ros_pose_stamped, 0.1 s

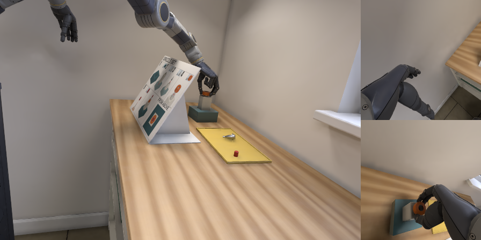R 676 -338 968, 0 0 -100, 25 -97 0, 27, tips 12 25 124, 24 67 125, 6 68 125, -10 43 56, -22 42 51. L 387 200 1131, 0 -1 -100, -91 -42 0, 96, tips 15 12 123, 21 -106 124, 4 -106 125, -13 -107 122, -28 -104 102. Base. Camera -421 -699 1184, 88 38 -30, 43 -90 12
right_pose: {position: {x: 0.6757, y: -0.3381, z: 0.9682}, orientation: {x: 0.992, y: 0.128, z: 0.001, w: 0.000}}
right_gripper: {position: 0.0271}
right_thumb: {thumb_x: 0.0122, thumb_y: 0.0255, thumb_z: 0.1238}
right_index: {index_x: 0.0236, index_y: 0.0672, index_z: 0.1251}
right_middle: {middle_x: 0.0061, middle_y: 0.0681, middle_z: 0.1248}
right_ring: {ring_x: -0.0100, ring_y: 0.0431, ring_z: 0.0559}
right_little: {little_x: -0.0217, little_y: 0.0418, little_z: 0.0508}
left_pose: {position: {x: 0.3867, y: 0.2003, z: 1.1310}, orientation: {x: 0.843, y: -0.538, z: 0.001, w: 0.003}}
left_gripper: {position: 0.0960}
left_thumb: {thumb_x: 0.0151, thumb_y: 0.0120, thumb_z: 0.1231}
left_index: {index_x: 0.0211, index_y: -0.1057, index_z: 0.1242}
left_middle: {middle_x: 0.0040, middle_y: -0.1062, middle_z: 0.1253}
left_ring: {ring_x: -0.0125, ring_y: -0.1069, ring_z: 0.1215}
left_little: {little_x: -0.0281, little_y: -0.1044, little_z: 0.1022}
base: {forward: 0.0000, left: 0.0000, turn_left: 0.000}

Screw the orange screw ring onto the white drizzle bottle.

right_pose: {position: {x: 0.6756, y: -0.3386, z: 0.9671}, orientation: {x: 0.992, y: 0.126, z: 0.001, w: 0.000}}
right_gripper: {position: 0.0121}
right_thumb: {thumb_x: 0.0202, thumb_y: 0.0475, thumb_z: 0.1178}
right_index: {index_x: 0.0215, index_y: 0.0572, index_z: 0.1221}
right_middle: {middle_x: 0.0061, middle_y: 0.0580, middle_z: 0.1218}
right_ring: {ring_x: -0.0101, ring_y: 0.0434, ring_z: 0.0556}
right_little: {little_x: -0.0213, little_y: 0.0418, little_z: 0.0508}
left_pose: {position: {x: 0.3867, y: 0.1998, z: 1.1311}, orientation: {x: 0.843, y: -0.538, z: 0.001, w: 0.002}}
base: {forward: 0.0001, left: 0.0000, turn_left: 0.000}
